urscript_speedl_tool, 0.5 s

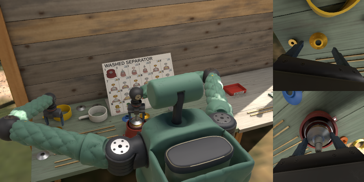R -19 1079 1328, 0 100 0, 100 0 2, 76. L -590 1139 1374, 0 100 0, 100 0 -7, 97. Base. Camera 1199, -1 54 84, 100 2 0

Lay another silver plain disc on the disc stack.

speedl(in_tool([0.000, 0.002, 0.003, 0.00, 0.00, 0.00]), a=5) # right
rq_move(36) # right
speedl(in_tool([-0.001, 0.001, 0.028, 0.00, 0.00, 0.00]), a=5) # left
rq_move(31) # left
set_base([0.000, 0.000, 0.000])
